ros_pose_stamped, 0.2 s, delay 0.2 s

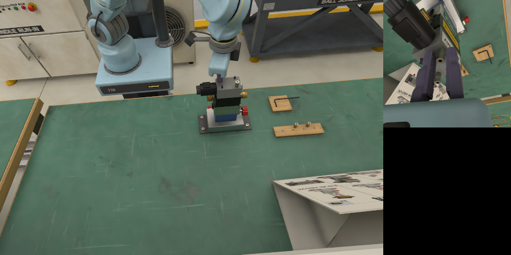R 400 377 214, 0 1 -100, -95 31 0, 15. Base. Camera 873 287 654, -56 -1 -83, 6 100 -5
pose: {position: {x: 0.3999, y: 0.3769, z: 0.2142}, orientation: {x: -0.589, y: 0.808, z: 0.004, w: 0.002}}
gripper: {position: 0.0152}
base: {forward: 0.0000, left: 0.0000, turn_left: 0.000}

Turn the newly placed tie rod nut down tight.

pose: {position: {x: 0.4013, y: 0.3706, z: 0.2151}, orientation: {x: -0.876, y: 0.483, z: 0.003, w: 0.003}}
base: {forward: 0.0000, left: 0.0001, turn_left: 0.000}
